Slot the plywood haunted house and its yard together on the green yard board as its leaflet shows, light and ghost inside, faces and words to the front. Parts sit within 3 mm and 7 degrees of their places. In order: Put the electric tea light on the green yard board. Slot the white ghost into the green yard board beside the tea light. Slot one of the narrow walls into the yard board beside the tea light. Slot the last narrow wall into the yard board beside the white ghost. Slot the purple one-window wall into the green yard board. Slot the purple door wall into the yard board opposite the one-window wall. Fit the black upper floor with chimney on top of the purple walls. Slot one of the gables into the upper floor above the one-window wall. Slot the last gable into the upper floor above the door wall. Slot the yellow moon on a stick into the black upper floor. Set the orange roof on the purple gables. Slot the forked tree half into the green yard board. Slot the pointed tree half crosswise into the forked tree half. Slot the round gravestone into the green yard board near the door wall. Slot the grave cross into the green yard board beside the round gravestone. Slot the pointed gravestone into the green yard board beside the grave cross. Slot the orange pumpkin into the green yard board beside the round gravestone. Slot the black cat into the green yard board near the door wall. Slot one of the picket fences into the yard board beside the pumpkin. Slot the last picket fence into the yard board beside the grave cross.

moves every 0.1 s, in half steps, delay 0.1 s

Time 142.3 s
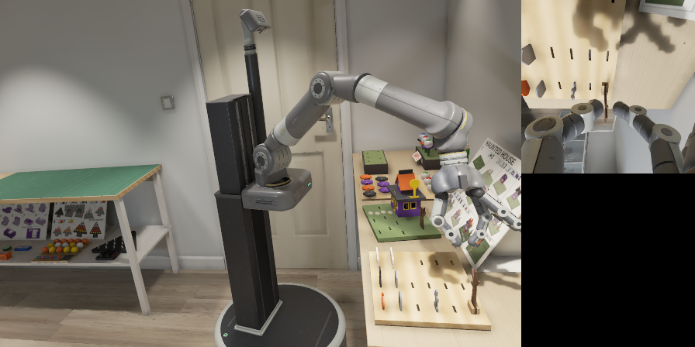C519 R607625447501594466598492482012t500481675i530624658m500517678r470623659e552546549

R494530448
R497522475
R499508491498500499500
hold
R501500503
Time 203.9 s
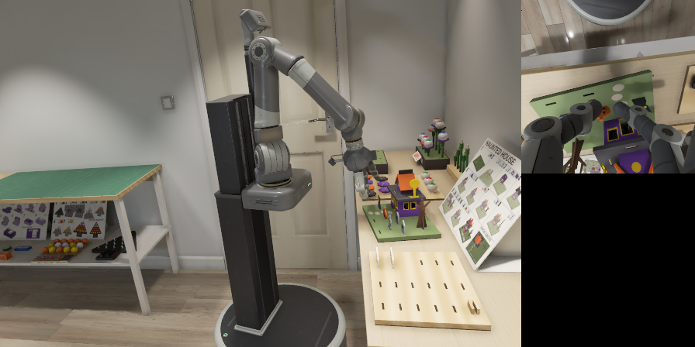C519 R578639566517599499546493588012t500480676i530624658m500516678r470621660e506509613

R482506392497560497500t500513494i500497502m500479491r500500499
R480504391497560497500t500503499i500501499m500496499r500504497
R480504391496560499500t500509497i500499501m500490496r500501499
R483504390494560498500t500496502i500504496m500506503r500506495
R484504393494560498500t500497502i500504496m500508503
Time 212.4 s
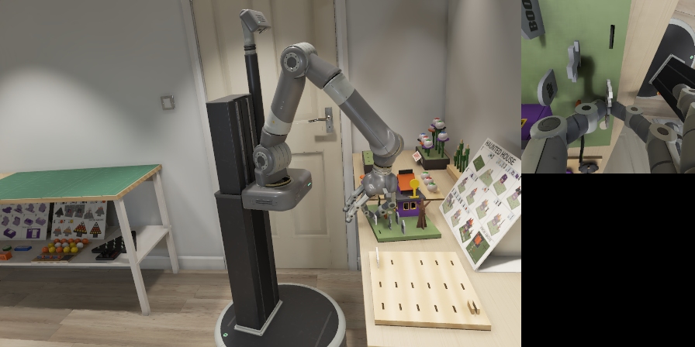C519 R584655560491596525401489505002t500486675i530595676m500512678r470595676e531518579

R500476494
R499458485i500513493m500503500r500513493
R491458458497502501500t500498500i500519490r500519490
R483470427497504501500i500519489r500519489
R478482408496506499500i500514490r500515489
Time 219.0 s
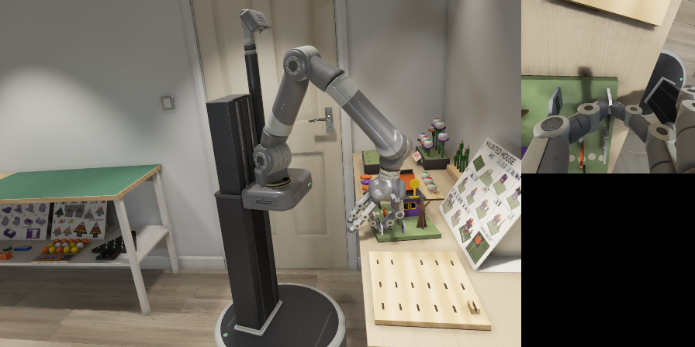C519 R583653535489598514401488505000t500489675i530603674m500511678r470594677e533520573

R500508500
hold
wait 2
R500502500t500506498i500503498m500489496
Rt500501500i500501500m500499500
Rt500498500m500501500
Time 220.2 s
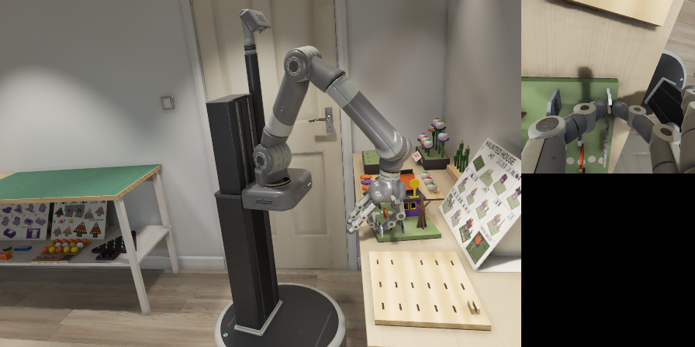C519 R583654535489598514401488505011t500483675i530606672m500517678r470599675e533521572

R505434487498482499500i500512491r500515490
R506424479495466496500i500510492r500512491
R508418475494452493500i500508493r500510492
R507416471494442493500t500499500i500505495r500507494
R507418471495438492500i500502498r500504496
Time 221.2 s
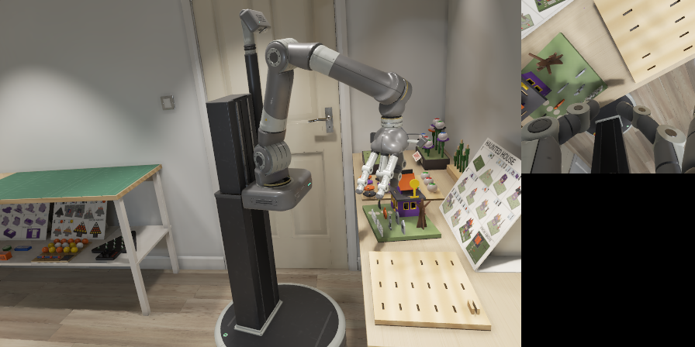C519 R587611521498600499432498426022t500476676i530621661m500522678r470624657e519513585

R502470488501476496500
R501490496
R500500500
hold
hold
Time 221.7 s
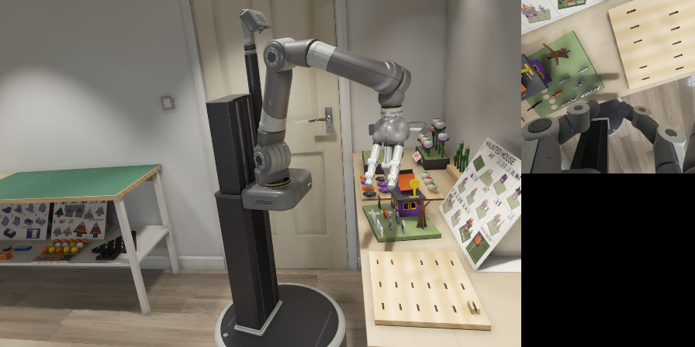C519 R587605519500600500444500417022t500476676i530623659m500522678r470624657e518512585

hold
hold
hold
hold
hold
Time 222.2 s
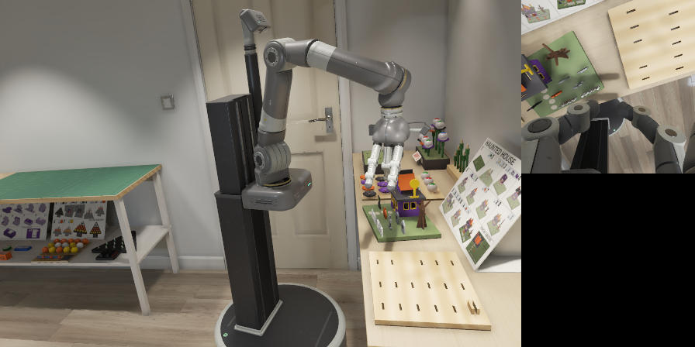C519 R587605519500600500444500417022t500476676i530623659m500522678r470624657e518512585

hold
hold
hold
hold
hold
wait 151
done
